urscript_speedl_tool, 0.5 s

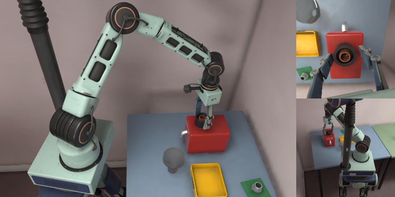R 226 867 775, -1 100 1, -29 -1 96, 76. Base. Camera 1049, 0 70 72, 100 0 0

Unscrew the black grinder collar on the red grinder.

speedl(in_tool([0.000, 0.000, 0.005, 0.00, -0.01, 0.00]), a=5)
rq_move(189)
set_base([0.000, 0.000, 0.000])
